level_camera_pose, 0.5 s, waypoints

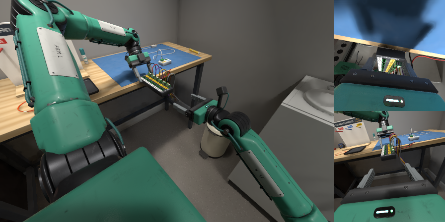R 74 332 434, -63 14 77, 77 0 63, 90. L -108 336 646, 39 80 -46, 76 1 65, 70. Camera 1211, 0 66 75, 100 0 0
R519583359437514577577500563090 L473584412539580454576501565070

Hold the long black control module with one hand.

R518583359437512576577500564080 L473584411539580454576500565060
